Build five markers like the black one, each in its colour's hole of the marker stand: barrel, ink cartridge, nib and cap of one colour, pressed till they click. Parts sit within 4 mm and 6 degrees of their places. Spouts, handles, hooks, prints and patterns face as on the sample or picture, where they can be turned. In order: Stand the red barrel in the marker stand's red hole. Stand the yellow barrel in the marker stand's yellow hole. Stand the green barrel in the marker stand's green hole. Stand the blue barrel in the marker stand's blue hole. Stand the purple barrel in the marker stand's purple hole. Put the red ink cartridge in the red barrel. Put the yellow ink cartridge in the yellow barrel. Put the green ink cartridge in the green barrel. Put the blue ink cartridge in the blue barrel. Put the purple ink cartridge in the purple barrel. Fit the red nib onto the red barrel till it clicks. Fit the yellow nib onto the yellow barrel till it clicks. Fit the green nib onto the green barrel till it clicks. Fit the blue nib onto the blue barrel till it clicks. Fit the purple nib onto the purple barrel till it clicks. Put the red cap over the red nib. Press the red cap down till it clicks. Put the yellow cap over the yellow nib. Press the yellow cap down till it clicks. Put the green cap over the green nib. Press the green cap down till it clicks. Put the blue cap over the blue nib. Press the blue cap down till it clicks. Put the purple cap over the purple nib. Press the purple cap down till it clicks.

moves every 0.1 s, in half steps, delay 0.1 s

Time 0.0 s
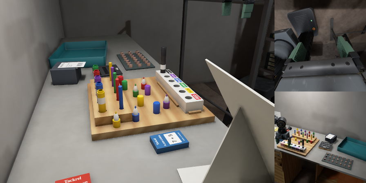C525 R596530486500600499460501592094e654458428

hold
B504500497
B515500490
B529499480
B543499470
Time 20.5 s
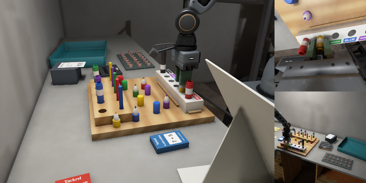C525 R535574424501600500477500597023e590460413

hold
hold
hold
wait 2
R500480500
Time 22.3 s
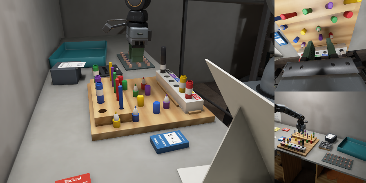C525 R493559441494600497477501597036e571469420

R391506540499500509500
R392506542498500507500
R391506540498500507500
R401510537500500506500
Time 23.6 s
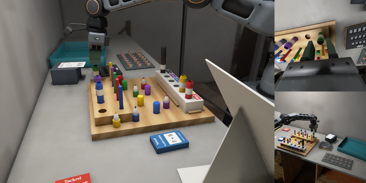C525 R456565455485599496476501597036e543503431

R500536500
R500538500
R500534500
R500524500
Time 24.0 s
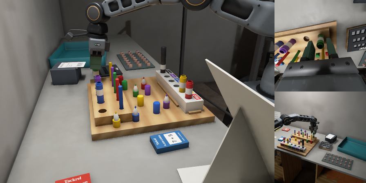C525 R456571455485599496477501597036e543505431

hold
hold
hold
R500500500500500500464
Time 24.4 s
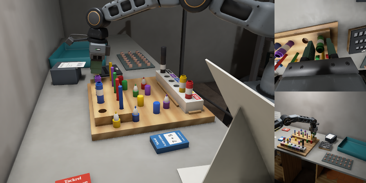C525 R456574455485599496477501597036e542506431

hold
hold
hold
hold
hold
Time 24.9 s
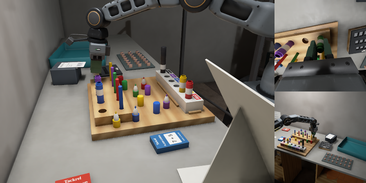C525 R456574455485599496477501597021e542506431

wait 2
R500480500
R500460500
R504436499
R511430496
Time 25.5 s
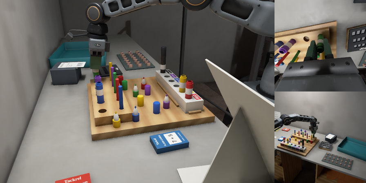C525 R456567455485599496476501597022e543503431

R540442489
R574466482
R600482477
R609490474
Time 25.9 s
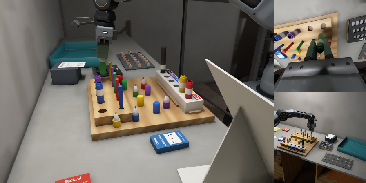C525 R467559453485599496477500597021e550491429

R613494473
R613494473
R613492473
R613492473
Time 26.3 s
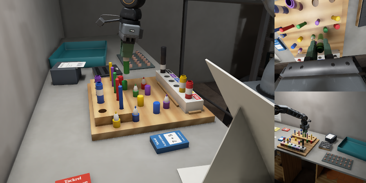C525 R490557447485599496477500597021e567472424

R611492474
R611494474
R611494474
R609498474
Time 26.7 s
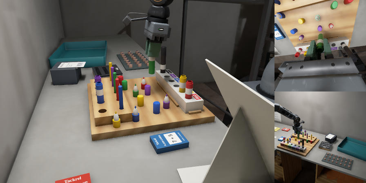C525 R513556441485599496477500597021e586462418

R596512479
R577528483
R545534489
R518530496
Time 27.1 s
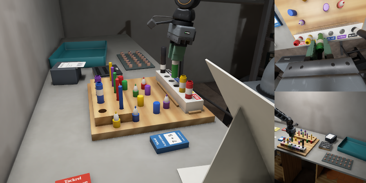C525 R531559436485599496477501597021e601458413

R502518499
hold
hold
hold
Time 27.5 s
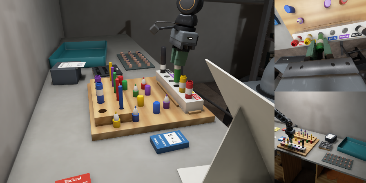C525 R532562436485599496477501597021e600458413

R501512502
R503524501
R501532502
R500530500
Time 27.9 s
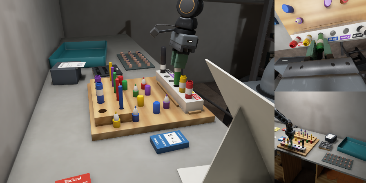C525 R532566436485599496477501597021e597458415

R500534500
R500536500
R500532500
R500522500
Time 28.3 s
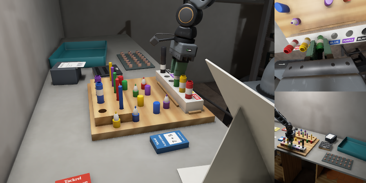C525 R532573436485599496477501597021e592460417

R500510500
R500504500
hold
hold
R500500500500500500515
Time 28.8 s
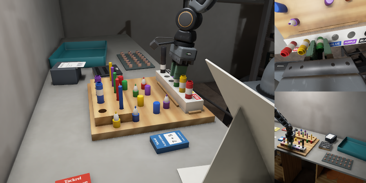C525 R532574436485599496477501597021e591460417

hold
hold
hold
hold
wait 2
